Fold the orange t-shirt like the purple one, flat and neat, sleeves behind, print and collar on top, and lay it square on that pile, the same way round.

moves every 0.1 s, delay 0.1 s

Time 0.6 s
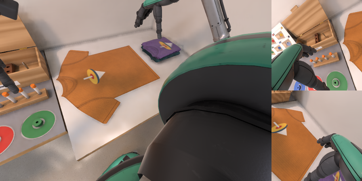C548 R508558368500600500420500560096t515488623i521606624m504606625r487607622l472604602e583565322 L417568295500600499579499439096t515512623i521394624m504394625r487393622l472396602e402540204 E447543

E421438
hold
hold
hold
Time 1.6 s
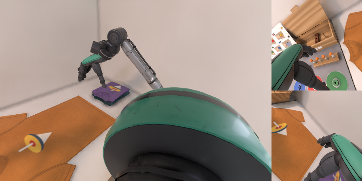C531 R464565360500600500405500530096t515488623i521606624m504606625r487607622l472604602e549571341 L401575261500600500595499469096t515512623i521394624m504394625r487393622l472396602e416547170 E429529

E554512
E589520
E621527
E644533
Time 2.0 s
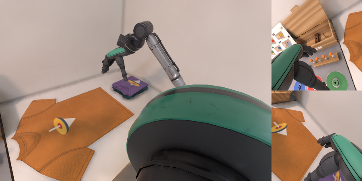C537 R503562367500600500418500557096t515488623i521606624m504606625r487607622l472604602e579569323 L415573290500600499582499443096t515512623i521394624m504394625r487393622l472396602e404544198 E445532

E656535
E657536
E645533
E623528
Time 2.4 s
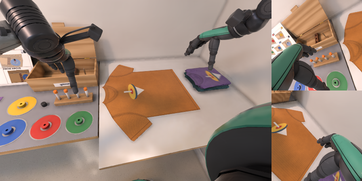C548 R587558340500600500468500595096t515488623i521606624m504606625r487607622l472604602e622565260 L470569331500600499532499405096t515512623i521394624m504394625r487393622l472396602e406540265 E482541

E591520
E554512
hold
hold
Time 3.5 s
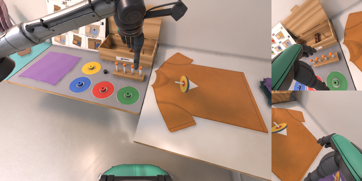C553 R618557310500600500499500600096t515488623i521606624m504606625r487607622l472604602e627563222 L504567338500600499500499400096t515512623i521394624m504394625r487393622l472396602e424539295 E500545

B499469468
B499459458
B498452450
L502499499 B498449448
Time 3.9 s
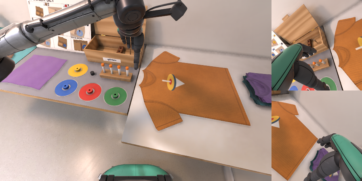C553 R618557310500600500499500600096t515488623i521606624m504606625r487607622l472604602e629563220 L504567338500600499500499400096t515512623i521394624m504394625r487393622l472396602e427539296 E500545

B497450448
B498455453
B499463461
B500474473
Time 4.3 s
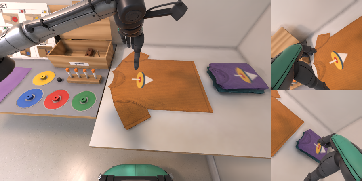C553 R618557310499600500499500600096t515488623i521606624m504606625r487607622l472604602e627563221 L504567338499600499500499400096t515512623i521394624m504394625r487393622l472396602e424539295 E500545

B500486486
R495497500
hold
hold
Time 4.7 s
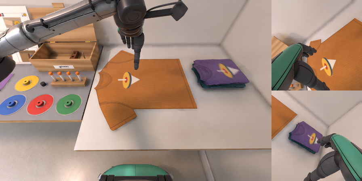C553 R618557310499600500499500600096t515488623i521606624m504606625r487607622l472604602e626563223 L504567338499600499500499400096t515512623i521394624m504394625r487393622l472396602e422539294 E500545

hold
hold
hold
hold
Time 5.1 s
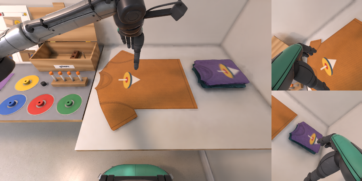C553 R618557310500600500499500600096t515488623i521606624m504606625r487607622l472604602e626563223 L504567338500600499500499400096t515512623i521394624m504394625r487393622l472396602e422539294 E500545

hold
hold
hold
R496501502t500504501i500496501m500496500r500496500l500497502 L497501499t500496501i500504501m500504500r500505500l500503502
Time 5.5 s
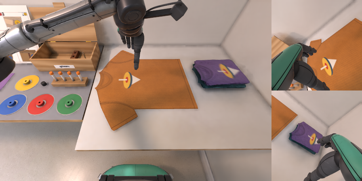C553 R618557310500600500499500600096t515488623i521606624m504606625r487607622l472604602e626563223 L504567338500600499500499400096t515512623i521394624m504394625r487393622l472396602e422539294 E500545

R490503505t500510501i500490501m500490500r500490500l500493504 L492502499t500490501i500510501m500510500r500510500l500507504
R483504508t500511501i500488501m500488500r500488500l500491504 L485503499t500489501i500512501m500512500r500512500l500509505
R478506510t500512500i500488500m500488500r500488500l501491504 L481504498t500487500i500512500m500512500r500512500l501509504
R473509513t500512500i500489500m500488500r500488500l501492503 L477506497t500488500i500511500m500512500r500512500l501510504
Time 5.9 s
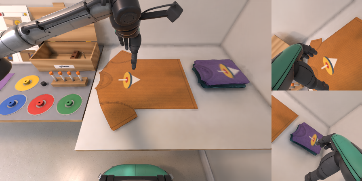C553 R613558312500600500499500600082t515498624i521594626m504596625r488596622l472596606e627562224 L500568337500600500500500400082t515502624i521406626m504404625r488404622l472403606e417540292 E500545

R469512515t500512500i500489500m500488500r500488500l500491502 L474509497t500488500i500511500m500512500r500512500l500509502
R467513516t500513500i500489500m500488500r500488500l500491502 L472511497t500487500i500512500m500512500r500512500l500511501
R466515517t500505500i500499500m500499500r500495500l500493501 L471512497t500495500i500501500m500501500r500505500l500506500
R466516517t501516498i500493499m500497499r500496500l500494500 L472514497t501484498i500507499m500503499r500504500l500505500
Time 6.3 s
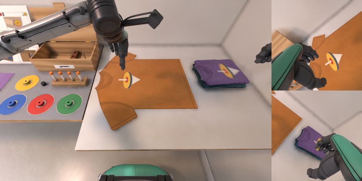C553 R601563318500600499499501600053t515513624i521581626m504581625r488581622l472585609e629556226 L489572336500600500500500400053t515487624i521420626m504419625r488419622l473416609e408543286 E500545

R467518517t500501500i500496500m500496500r500497500 L473515497t500499500i500503500m500504500r500503500e477503482
R467520516501500500500t500501500m500495500l500497500 L474517497t500495500i500505500m500504500l500503500e477503481
R468521515t500499500m500500501 L475518497t501484497i500511499m500508500e478504480
R470523515t500499500m500498500l500499500 L477521498t500501500i500501500m499500500e481505481
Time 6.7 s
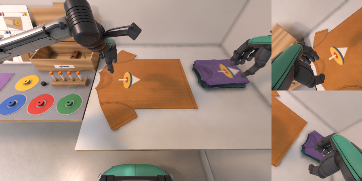C553 R587571324500600499499501600045t515517624i521577625m504578625r488578622l472580609e631542231 L479578335500600500500500400043t516481624i521423625m504422625r488422622l473420609e398545278 E500545

R472525515 L478522498t499505500i500498500m500501500
R474529513m500498500e492438525 L480525498
R476531512e487453530 L483526498
R478534511 L486528498
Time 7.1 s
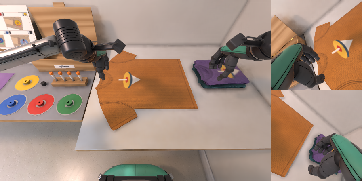C553 R576582330501600499499501600045t515517624i521577626m504577625r488578622l472579609e629518241 L470588334500600499500499400043t515482624i521424625m504423625r488422622l473421609e392547271 E500545

R481536510 L488528499
R484537507 L491529499501500500500
R488537505 L493528499
R492533504 L496526499
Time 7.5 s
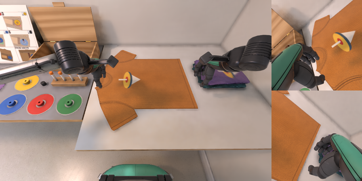C553 R569597333500600499499501600045t515517624i521577626m504577626r488578622l472579609e623512254 L466599333500600500500500400044t515483624i521423625m504423625r488422622l473421609e390550267 E500545

R496528502 L497521500
R498521501 L499516500
R499515500 L500511499
R500507500 L500506499
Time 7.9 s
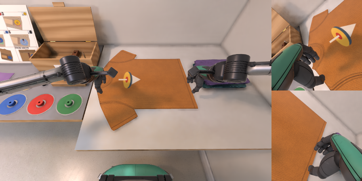C553 R568607334500600499499501600045t515517624i521577626m504577626r488578622l472579609e621515260 L465608333500600500500500400044t515483624i521423625m504423625r488422622l473421609e390553266 E500545

R500502500
R500500500
hold
hold
R500503500501500500500 L500502500
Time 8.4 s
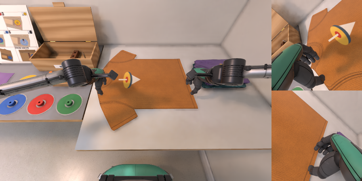C553 R568609334500600500500500600045t515517624i521577626m504577626r488578622l472579609e621515260 L465609333500600500500500400044t515483624i521423625m504423625r488422622l473421609e390553266 E500545

R501506500 L500506500501500500500
R501508499502500500500 L500509499502500500500
R501509499502500500500 L500509499
R500509499502500500500 L500508499502499500500
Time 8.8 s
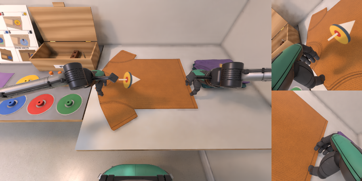C553 R568612334500600502499498600045t515517624i521577626m504577626r488578622l472579609e622517260 L465612333500600502500502400044t515483624i521423625m504423625r488422622l473421609e390554265 E500545

R500507500502500500500 L499507500
R500504500 L500505500501500500500e500498500
L500502500
hold
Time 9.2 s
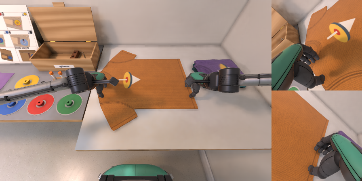C553 R568614334500600504500496600045t515517624i521577626m504577626r488578622l472579609e622519261 L465614333500600503501503400044t515483624i521423625m504423625r488422622l473421609e390554265 E500545

hold
hold
R500501500 L500500500
R500502500 L500501500
R500503500 L500503500
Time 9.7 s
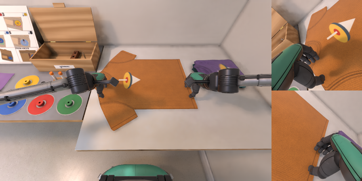C553 R568615334500600504499496600045t515517624i521577626m504577626r488578622l472579609e622519261 L465614333500600503501503400044t515483624i521423625m504423625r488422622l473421609e390555265 E500545

R500503500 L500504500
R500503500 L500504500
R500503500 L500503499
R500503500 L500503499
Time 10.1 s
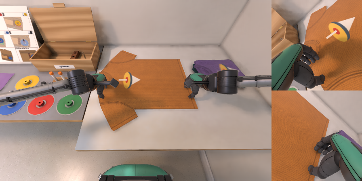C553 R568616334500600504499496600045t515517624i521577626m504577626r488578622l472579609e621520262 L465616333500600503501503400044t515483624i521423625m504423625r488422622l473421609e390555265 E500545

R500503500 L500503500
R500503500 L500503500
R500503500 L500503500
R500504500 L500503500
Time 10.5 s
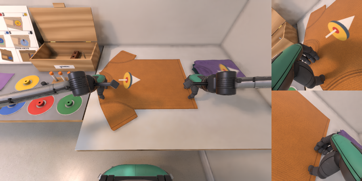C553 R568617334500600504499496600045t515517624i521577626m504577626r488578622l472579609e621520263 L465617333500600503501503400044t515483624i521423625m504423625r488422622l473421609e390556265 E500545

R500504499 L500503500
R500503499 L500503500
R500503500 L500503500
L500503500
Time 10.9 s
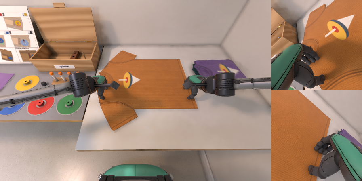C553 R568618334500600504500496600045t515517624i521577626m504577626r488578622l472579609e621521263 L465618333500600503501503400044t515483624i521423625m504423625r488422622l473421609e391556265 E500545

Lt500501501
R501503500t500499501
Lt501501501
hold
Rt500502500i500497500m500497500r500497500l500497500 Lt501498500i500503500m500502500r500503500l500503500
Rt500505500i500494500m500495500r500495500l500495500 Lt500495500i500505500m500505500r500505500l500505500
Rm500495500r500495500l500495500 Lr500505500l500505500
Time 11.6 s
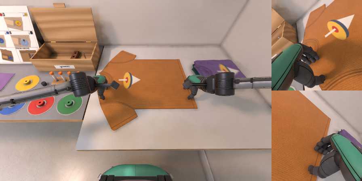C553 R568618334500600503499497600043t515518624i521575626m504576626r488576622l472578609e621521264 L465618334500600503501503400043t515482624i521425625m504424625r488424622l473422609e391556266 E500545

Ri500494500m500494500r500495500l500495500 Li500505500m500505500r500505500l500505500
R501502500t500505500i500494500m500495500r500495500l500495500 Lt501495500i500505500m500505500r500505500l500505500
Rt500505500i500494500m500494500r500495500l500495500 Lm500505500r500505500l500505500
R500503501t500505500i500494500m500494500r500495500l500495500 Lt501495500i500505500m500505500r500505500l500505500
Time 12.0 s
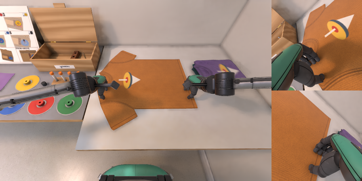C553 R568618334500600503499497600032t515521625i521568626m504569626r488570622l472571609e621521264 L465618334500600503501503400033t514479625i521431625m504431625r488430622l473429609e391556266 E500545

Rt500505500i500494500m500494500r500495500l500495500 Lt501495500i500505500m500505500r500505500l500505500
Rt500505500i500494500m500494500r500495500l500495500 Lt500495500i500505500m500505500r500505500l500505500
R501503500t501506500i500494500m500494500r500495500l500495500 Lt500495500i500505500m500505500r500505500l500505500
Rt500506500i500494500m500494500r500495500l500495500 Lt500494500i500505500m500505500r500505500l500505500
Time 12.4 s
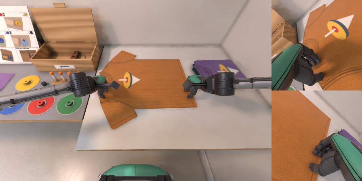C553 R568618334500600503499497600021t515525625i521561626m504562626r488564622l472565609e621521264 L465618334500600503501503400023t515474625i521437625m504437625r488437622l472435609e391556266 E500545

Rt500506500i500493500m500494500r500495500l500495500 Lt500494500i500505500m500505500r500505500l500505500
Rt500506500i500493500m500494500r500495500l500495500 Lt500494500i500505500m500505500r500505500l500505500
Rt500506499i500493499m500494499r500494500l500495500 Lt500494500i500505500m500505500r500505500l500505500
Rt500507499i500492498m500494499r500494500l501495500 L499504501t500494500i500506500m500505500r500505500l500505500
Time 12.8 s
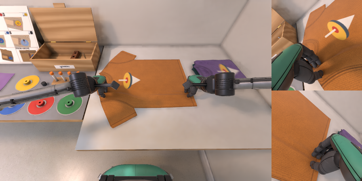C553 R568618334500600503499497600008t515531625i521554626m504555626r488558622l472559609e621521264 L465618334500600503501503400011t515468625i521442626m504442625r488443622l472441609e391556266 E500545

Rm500494499r500494500l501495500 Lt500494500i500506500m500505500r500505500l500505500
Rt500505500m500495500r500494500l500495500 L499503500t500494500i500506500m500506500r500506500l500505500
Rt500504500m500496500r500494500l500495500 Lt500493500i500507499m500506500r500506500l500505500
Rt500505500l500495500 Lt500492499m500506499r500505500l500505500
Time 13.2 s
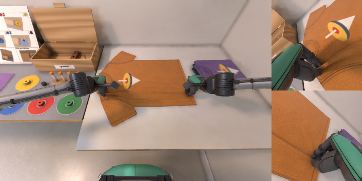C553 R568618334500600504499496600000t515535625i521548625m504549626r488550622l472553609e621521264 L465618334500600504501504400002t515464625i521447626m504447626r488449622l472447609e391556266 E500545

Rt502515496i499492497m500496498 Lt501488497i499508498m500504498
Rt504528488i498485493m501492495 Lt503473489i498515494m501508495
Rt505538479i497480489m501488493 Lt505461480i497522489m501512493
Ri497482490 Lt506458477i497524488m501513493
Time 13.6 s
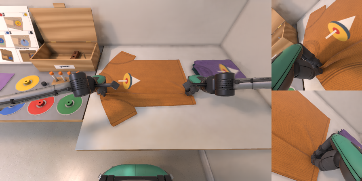C553 R568618334500600504499496600000t515539624i521545624m504549626r488547622l472549609e621521264 L465618334500600504501504400000t514463626i521449626m504448626r488453622l472451609e391556266 E500545

R501503500t506535480
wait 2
Rt505535481 L500504500
R500504500
hold
R500503500
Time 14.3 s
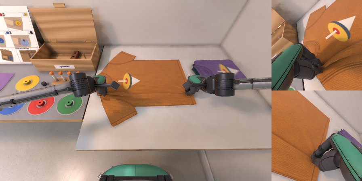C553 R568618334500600504500496600000t515540624i521545624m506549626r488547622l472549609e621521264 L465618334500600504501504400000t515462625i522449626m502449626r488453622l472451609e391556266 E500545

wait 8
L500503500
hold
hold
L499504500
hold
hold
hold
hold
R500499501 L500500500
R501495502 L499495501
R501488504 L499488504t505459478
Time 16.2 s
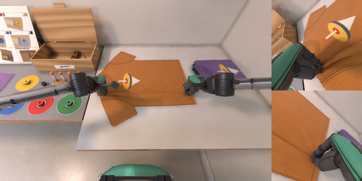C553 R568618334500600504500496600000t515540624i521545624m506549626r488547622l472549609e621520263 L465618334500600503501503400000t515462625i522449626m502450626r488453622l472451609e390556265 E500545

R501483504 L499483506
R501480506 L499481506
R501481507 L499481507m502509495
R500482509 L499482509
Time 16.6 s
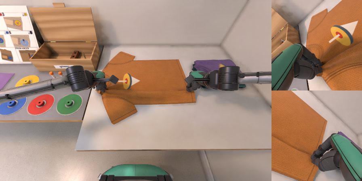C553 R568611336500600504500496600000t515540624i521545624m506549626r488547622l472549609e621517261 L464612336500600503501503400000t516461625i522449626m503453624r488453622l472451609e390554266 E500545

R500484509 L499483510
R500486509 L499486508
R500489507 L500489506
L500494503
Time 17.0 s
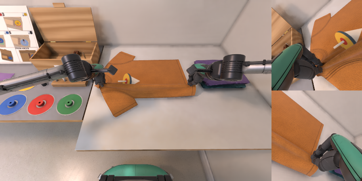C553 R568605340500600504500496600000t515540624i521545624m506549626r488547622l472549609e620513261 L464605339500600503501503400000t516461625i522449626m503454624r488453622l472451609e391552267 E500545

hold
hold
hold
hold
R500499500
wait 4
L500499500
R500497501 L500497502
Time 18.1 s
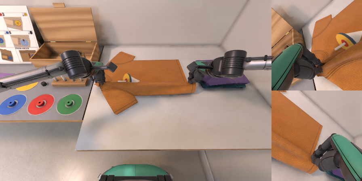C553 R568604341500600504500496600000t515540624i521545624m506549626r488547622l472549609e620513262 L464604340500600503501503400000t516461625i522449626m503454624r488453622l472451609e391552268 E500545

R500494504 L500494504
R501490507 L500490507
R500487509 L500487509
R500484511 L500483512
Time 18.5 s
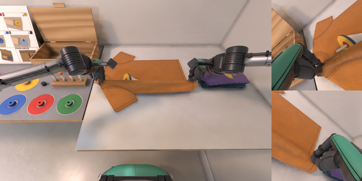C553 R568601343500600504500496600000t515540624i521545624m506549626r488547622l472549609e619511262 L464601342500600503501503400000t516461625i522449626m503454624r488453622l472451609e392551269 E500545

R500481514 L500481514
R500479516 L500480516
R500479517 L500480516e506492510
R500480517 L500480517e506490510
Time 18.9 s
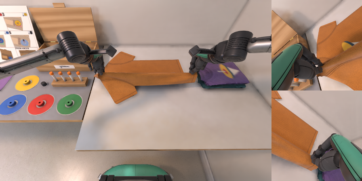C553 R568593349500600504500496600000t515540624i521545624m506549626r488547622l472549609e616507263 L464593349500600503501503400000t516461625i522449626m503454624r488453622l472451609e394549272 E500545

R500480517 L499480518
R500480518 L500480518
R500480518 L500481518
R500481519 L500481519
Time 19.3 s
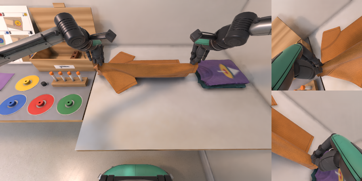C553 R568585357500600503499497600000t515540624i521545624m506549626r488547622l472549609e612503266 L464585356500600503501503400000t516461625i522449626m503454624r488453622l472451609e397546276 E500545

R500482519 L500482519
R500482519 L500482519
R500483519 L500482519
R500483520 L500482520
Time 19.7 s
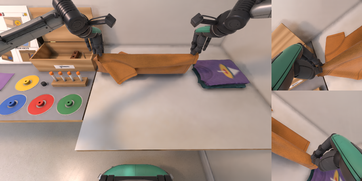C553 R568578364500600503499497600000t515540624i521545624m506549626r488547622l472549609e609501269 L464578364500600503501503400000t516461625i522449626m503454624r488453622l472451609e401544281 E500545

R500483520 L499483520
R500483520 L499483520
R500485519 L500484519
R500487517 L500486518
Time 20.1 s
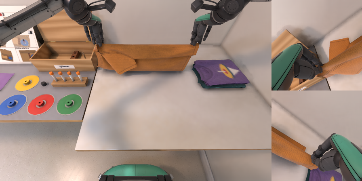C553 R568572373500600503499497600000t515540624i521545624m506549626r488547622l472549609e605501273 L464572372500600503501503400000t516461625i522449626m503454624r488453622l472451609e406541285 E500545

R500489515e495506509 L500489515
R500491511e498508507 L500492511
R501494508e500508505 L499494507e504494503
R500496504 L500497503
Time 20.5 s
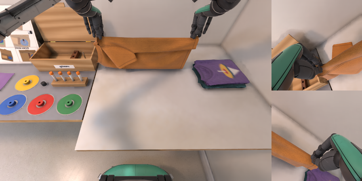C553 R568568378500600503499497600000t515540624i521545624m506549626r488547622l472549609e603503276 L464568377500600503501503400000t516461625i522449626m503454624r488453622l472451609e409539287 E500545

L500498501
hold
hold
hold
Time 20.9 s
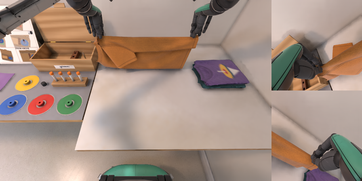C553 R568568378500600504499496600000t515540624i521545624m506549626r488547622l472549609e603504276 L464568378500600503501503400000t516461625i522448626m503454624r488453622l472451609e409539288 E500545

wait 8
R500501498 L499501498
R501504496501500500500 L500503496501500500500
R501507493502500500500 L500507493502500500500
R501509491503500500500 L500509491503500500500
